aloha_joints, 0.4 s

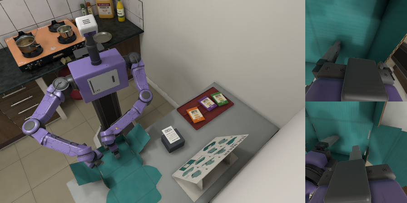R joints 74 54 100 96 -58 -98 49, 512 -222 79, -5 22 -97, 34 -91 -22, 0. L joints 71 -6 90 68 -76 -102 23, 451 -123 14, 1 0 -100, -99 -11 -1, 94. Torso joints 753. Base. Camera 1041 -155 1215, -54 31 -78, 50 87 -1
[1.246, -0.099, 1.572, 1.191, -1.329, -1.788, 0.399, 1.00, 1.287, 0.951, 1.737, 1.670, -1.016, -1.702, 0.852, 0.00, 0.753, 0.000, 0.000, 0.000]

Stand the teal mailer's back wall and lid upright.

[1.211, -0.128, 1.580, 1.088, -1.322, -1.769, 0.315, 1.00, 1.363, 0.820, 1.778, 1.524, -0.945, -1.947, 0.453, 0.76, 0.752, 0.000, 0.000, 0.000]
